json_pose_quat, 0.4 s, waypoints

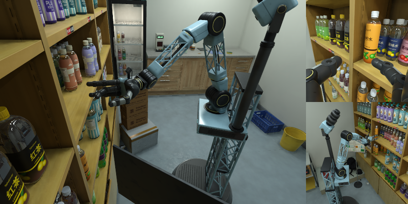R 603 592 1464, 40 92 0, 92 -40 0, 65, tips 0 -45 176, 30 120 162, 0 43 178, -30 125 156. Base. Camera 274 1145 1832, 19 -83 -52, -97 -24 3
{"arm": {"position": [0.603, 0.592, 1.464], "rotation": [0.387, -0.593, -0.387, -0.591], "gripper": 0.065, "thumb": [0.000, -0.045, 0.176], "index": [0.030, 0.120, 0.162], "middle": [0.000, 0.043, 0.178], "ring": [-0.030, 0.125, 0.156]}, "base": [0.000, 0.000, 0.000]}

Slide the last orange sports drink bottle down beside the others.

{"arm": {"position": [0.628, 0.602, 1.562], "rotation": [0.427, -0.562, -0.427, -0.565], "gripper": 0.066, "thumb": [0.000, -0.046, 0.176], "index": [0.030, 0.124, 0.157], "middle": [0.000, 0.042, 0.178]}}
